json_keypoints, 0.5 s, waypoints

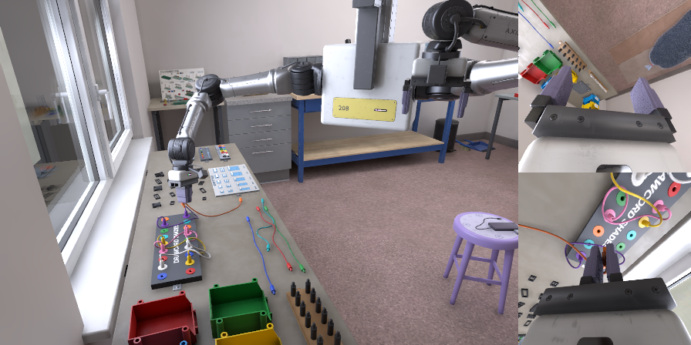R 467 -501 131, 21 10 -97, 98 5 21, 10. L 430 221 482, 0 0 -100, 0 100 0, 94. Base. Camera 1225 250 634, -80 -47 -37, -49 87 -4
{"right": {"points": [442.8, -513.0, 247.9, 453.1, -501.8, 127.9, 481.9, -500.4, 134.2]}, "left": {"points": [429.6, 220.8, 602.3, 429.6, 277.8, 482.3, 429.6, 163.8, 482.3]}, "base": [0.0, 0.0, 0.000]}

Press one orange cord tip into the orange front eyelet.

{"right": {"points": [456.9, -456.8, 238.5, 460.6, -490.4, 122.9, 480.4, -488.6, 124.7]}, "left": {"points": [429.4, 220.7, 602.2, 429.4, 277.6, 482.2, 429.5, 163.6, 482.3]}, "base": [-0.1, -0.1, 0.000]}
